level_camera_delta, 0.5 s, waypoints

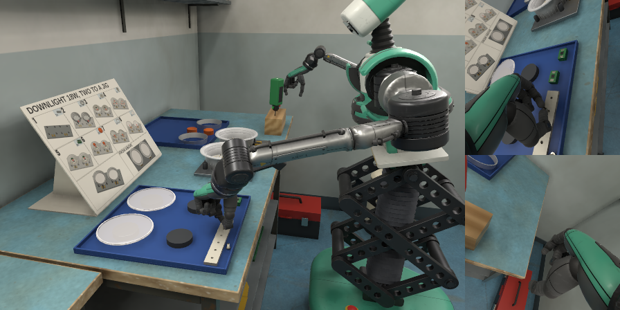R 293 330 1676, 0 100 1, -92 -1 40, 35, tips 15 13 125, 15 81 125, 6 43 74, -10 40 66, -22 39 59. L -23 428 670, 1 100 0, 45 0 -90, 0, tips 18 -36 106, 19 -55 108, 7 -44 68, -10 -41 60, -21 -40 55. Base. Camera 1229, 0 36 93, 100 0 0

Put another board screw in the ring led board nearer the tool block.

R500500500500500500501t501499500i501499500m500500500r500501499l500500500 L477456627503480496501t499498500i500501499m500500500r500500499l500500500
